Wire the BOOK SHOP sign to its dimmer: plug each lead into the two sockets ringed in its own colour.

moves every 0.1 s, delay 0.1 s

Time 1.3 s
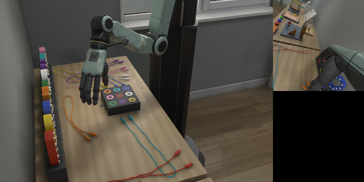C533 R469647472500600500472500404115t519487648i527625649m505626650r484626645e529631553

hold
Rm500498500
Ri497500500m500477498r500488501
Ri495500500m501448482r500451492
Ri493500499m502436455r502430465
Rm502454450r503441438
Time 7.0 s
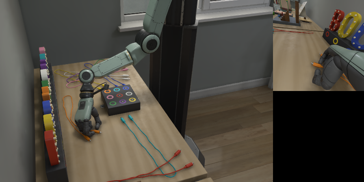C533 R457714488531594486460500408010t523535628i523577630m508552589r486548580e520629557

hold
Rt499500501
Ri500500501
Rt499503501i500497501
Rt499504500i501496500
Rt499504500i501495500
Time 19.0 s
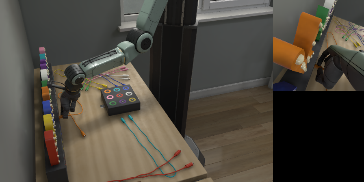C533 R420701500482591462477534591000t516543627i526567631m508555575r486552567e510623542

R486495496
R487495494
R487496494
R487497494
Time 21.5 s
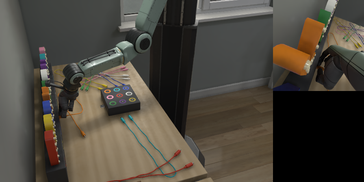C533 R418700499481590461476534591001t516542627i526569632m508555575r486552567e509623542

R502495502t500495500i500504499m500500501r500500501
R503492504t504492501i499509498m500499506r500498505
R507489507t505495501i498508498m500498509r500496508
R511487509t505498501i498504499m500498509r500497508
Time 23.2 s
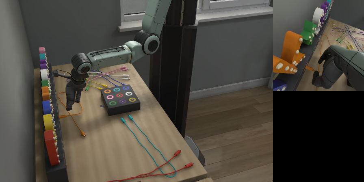C533 R426691505482590461476534591028t522525640i521591645m508552589r486549580e519628549

Rt499469503i500526500
Rt498484498
hold
Rt498498499
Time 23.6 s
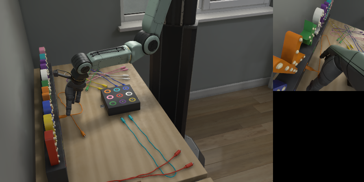C533 R426691505482590461476534591080t521488648i520623649m508552589r486549580e519628549

hold
hold
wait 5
R500493500t500507502i500498501
R501485500t500510501i500495501
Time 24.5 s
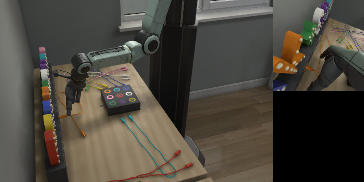C533 R426691505482590461476534591081t520487647i520623649m508552589r486549580e519628549

R504478501502497500500t500512501i500492501
R508474501504493500500t500511500i500491500
R513473500507489500500t500511500i500490500
R519476500510485499500t500511500i500490500
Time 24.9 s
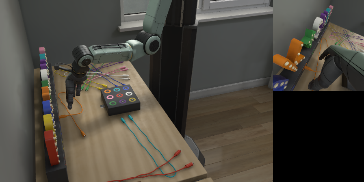C533 R429681505484592464469530590061t520502649i520612650m508552589r486549580e521628549

R524483500511484499500t500511500i500490500
R526490501510484499500t500511500i500489500
R526494501510484499500t500510500i500489500
R526497501510484499500t500510500i500489500
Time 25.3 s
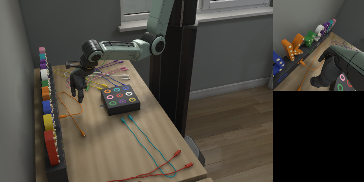C533 R440674506493597476449517584041t520516649i520599650m508552589r486549580e526630551

R525498501510484500500t500509500i500489500
R524499501510484500500t500509500i500489500
R523500500510484499500t499509500i500489500
R523500500510484499500t500509500i500494500
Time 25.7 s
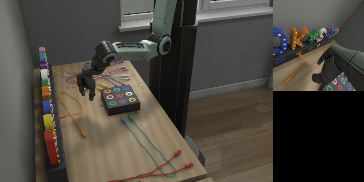C533 R451674507497599490429505571023t520527649i520585650m508552589r486549580e534632555

R523500501510484499500t500503500i501494500
R523502501511484499500t500504500
R523502500510484499500t500503499i500495499
R524503500510484499500t501511497i501489497m500500498r500500498
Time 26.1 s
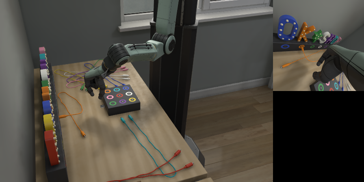C533 R461674508499600506414496551013t519533649i521578650m508552589r486549580e540633559

R523503500510484499500t500501500i500499500m500500501r500499500
R523505500510485499500t500503499i500497499m500500499r500500499
R523506501510485499500t499495501i499505501m500500501r500500501
R523507501510484499500t500498501
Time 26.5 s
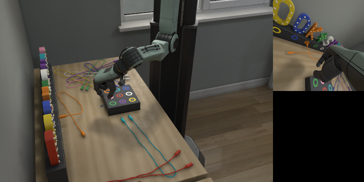C533 R471675508497598521405491528005t520538648i521573649m508552589r486548579e545634565

R524509501510484499500
R524510500510484499500
R523512500510484499500
R523514501510484499500
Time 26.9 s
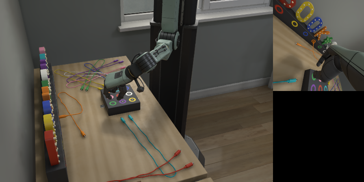C533 R482679509491593535401489502009t520536649i521576650m508552589r486548579e549634571

R523517501510485499500
R523520501509485499500
R524523501509484499500
R524524502510485499500
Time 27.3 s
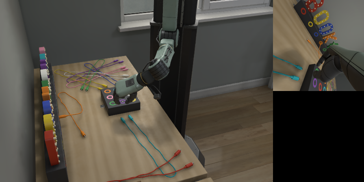C533 R491687510481587546403492477009t520536649i521576650m508552589r486548579e549633577

R520524501508487499500
R514523500505491499500
R507519500503495499500
R502513500
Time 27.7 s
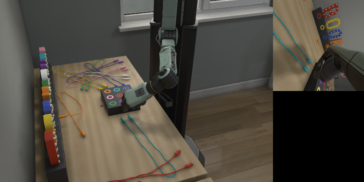C533 R499697510473581552409496460009t520536649i521576650m508552589r486548579e549633581

R500507500
R499503500
hold
R500500500
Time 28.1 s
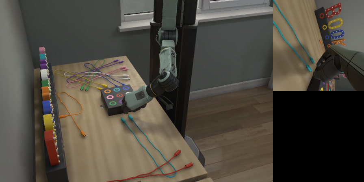C533 R499700510473581552409496459009t520536649i521576650m508552589r486548579e548633580

hold
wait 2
R501503498504500502500
R502506497509499505500
R503509495513499507500
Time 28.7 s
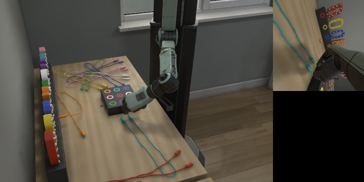C533 R499701510472579555409496459009t520536649i521576650m508552589r486548579e548633579

R504511495516499508500
R503512495516499508500
R502511496515499508500
R502510498511499506500
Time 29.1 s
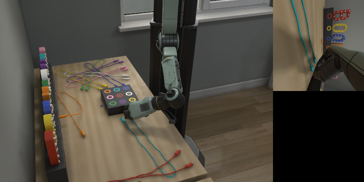C533 R500705509462560571410495456009t520536649i521576650m508552589r486548579e547634565

R501509499506499503500
R503506502
R505504503
R504505502500501500500
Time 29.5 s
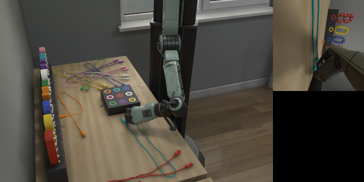C533 R501708509459552575411495455009t520536649i521576650m508552589r486548579e548633557

R501507500
R499506499
R498504499
Rt502500500
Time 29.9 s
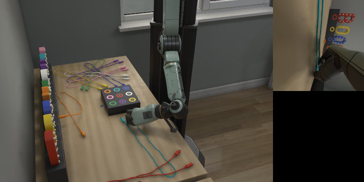C533 R501710509459551576411495455010t517536649i521576650m508552589r486548579e548633555

Rt503500500
Ri500501501
Rt504500500
Rt503503500
R499503501t502506500i500497500
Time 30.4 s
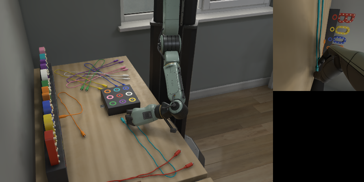C533 R501710509459551576411495455010t517535649i521575650m508552589r486548579e548633554

Ri500495500
Rt502506500i501495500
Rt502505500i501494500
Rt502505500i501493500
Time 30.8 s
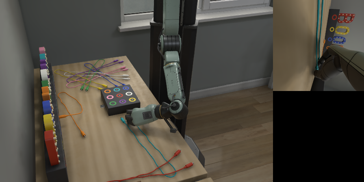C533 R501710509459551575411494455004t518540649i521573651m508552589r486548579e548633554

R500503502t502505500i501492500
Rt502502499i501495498
Rt502507498i502490496m500500499r500500499
Rt503512496i503484494m500500496r500500496
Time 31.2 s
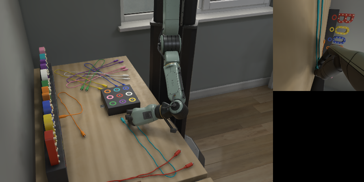C533 R501709509459551575411494455001t518542649i521572652m508552589r486548579e548633554

Rt503515495i504480493
Rm500500496r500500496
Rt502513496m500500496r500500497
R500501501m500500496r500500497
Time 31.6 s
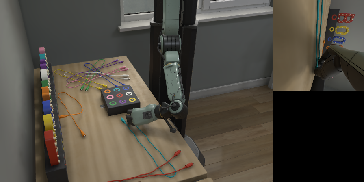C533 R501709509459551575411494455000t519545648i521572651m508553585r486549575e548633554

R500498501i503480493m500500496r500501497
R500495501
R500492501500500499500t502511496i502484494m500500496r500501497
R500488501t501507498i501489497r500501497
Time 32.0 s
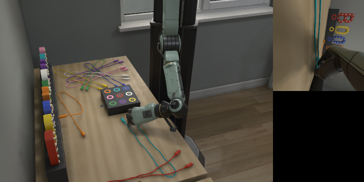C533 R501708509459552575411495455000t518544649i521570651m508553580r486549571e548633556

R500484501500500499500t501507498i501491498m500501497
R498480501500501497500i501492498r500501498
R496479504500503494500t502509498i502491497r500501499
R493480509500505491500t502510497i502489496
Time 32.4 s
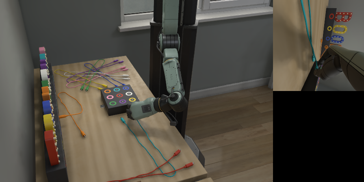C533 R501700510462554575410498456000t518542649i521570651m508554577r486551568e548633560

R490482514500505488500t502512496i502488496
R488485518499506485500t502514496i502487496m500500499
R487487521497506483500t502515495i502485495
R487489520495505483500t502516495i502484494
